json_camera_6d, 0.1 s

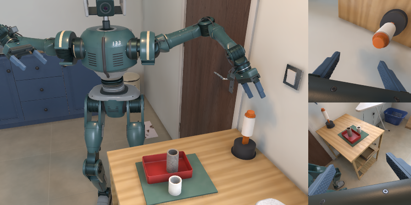R -518 -167 1188, 75 66 -7, -38 34 -86, 110. L 453 -32 1226, 46 88 12, -22 -1 97, 83. Base. Camera 859, 0 -89 -46
{"right": {"position": [-0.518, -0.167, 1.188], "rotation": [0.547, -0.668, -0.505, -0.380, 0.339, -0.861], "gripper": 0.110}, "left": {"position": [0.453, -0.032, 1.226], "rotation": [-0.860, 0.474, -0.191, -0.223, -0.012, 0.975], "gripper": 0.083}, "base": [0.000, 0.000, 0.000]}

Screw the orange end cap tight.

{"right": {"position": [-0.517, -0.167, 1.188], "rotation": [0.547, -0.668, -0.504, -0.380, 0.339, -0.861], "gripper": 0.110}, "left": {"position": [0.453, -0.038, 1.222], "rotation": [-0.831, 0.512, -0.216, -0.221, 0.052, 0.974], "gripper": 0.083}, "base": [0.000, 0.000, 0.000]}
